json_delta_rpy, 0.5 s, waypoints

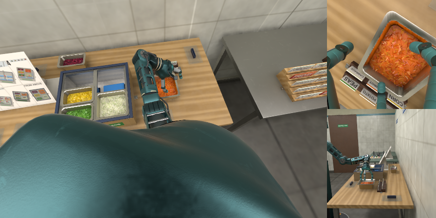R 519 233 104, 20 -24 -95, -61 73 -31, 113, tips 0 -65 152, 56 32 152, -56 32 152. Base. Camera 82 29 782, 35 20 -91, 49 -87 0

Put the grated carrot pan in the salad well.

{"arm": {"position": {"x": 0.2, "y": 0.5, "z": -36.4}, "rotation": {"roll": 0.1, "pitch": -0.1, "yaw": -0.2}, "thumb": {"thumb_x": 0.0, "thumb_y": -0.2, "thumb_z": 0.0}, "index": {"index_x": -0.4, "index_y": 0.1, "index_z": -0.3}, "middle": {"middle_x": -0.3, "middle_y": -0.1, "middle_z": -0.5}}, "base": {"forward": 0.1, "left": 0.0, "turn_left": 0.0}}
